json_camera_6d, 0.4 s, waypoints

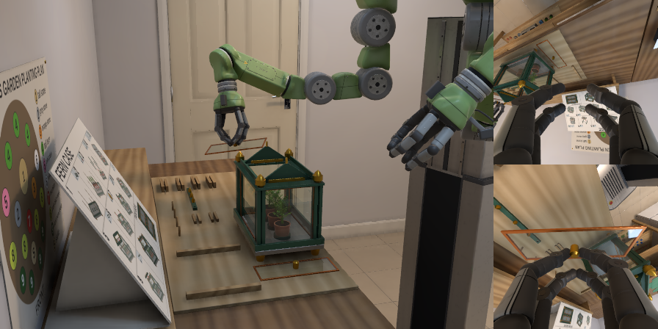R -42 -72 1472, 10 99 -6, 94 -12 -32, 9, tips 18 -14 146, 18 11 147, -18 6 145, -18 -5 145. L 285 -19 888, -63 71 32, -19 26 -95, 32, tips 19 24 146, 18 -24 146, -18 -24 146, -18 24 147. Base. Camera 550, -1 -96 -27
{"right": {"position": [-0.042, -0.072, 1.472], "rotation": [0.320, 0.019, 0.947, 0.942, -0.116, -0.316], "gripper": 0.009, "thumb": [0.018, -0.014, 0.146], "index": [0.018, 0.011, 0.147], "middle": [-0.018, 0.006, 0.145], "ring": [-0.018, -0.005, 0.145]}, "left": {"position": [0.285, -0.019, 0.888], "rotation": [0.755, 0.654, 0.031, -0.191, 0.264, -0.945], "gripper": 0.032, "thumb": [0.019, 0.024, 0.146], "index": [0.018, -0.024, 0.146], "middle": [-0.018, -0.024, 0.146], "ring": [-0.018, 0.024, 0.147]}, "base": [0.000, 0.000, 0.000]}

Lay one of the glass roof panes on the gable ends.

{"right": {"position": [-0.026, -0.113, 1.380], "rotation": [0.665, -0.128, 0.736, 0.740, -0.017, -0.672], "gripper": 0.000, "thumb": [0.018, -0.002, 0.141], "index": [0.018, -0.006, 0.139], "middle": [-0.018, -0.008, 0.139], "ring": [-0.018, 0.009, 0.139]}, "left": {"position": [0.286, -0.019, 0.888], "rotation": [0.755, 0.655, 0.032, -0.191, 0.265, -0.945], "gripper": 0.032, "thumb": [0.018, 0.024, 0.146], "index": [0.018, -0.024, 0.147], "middle": [-0.018, -0.024, 0.147], "ring": [-0.018, 0.024, 0.147]}, "base": [0.000, 0.000, 0.000]}
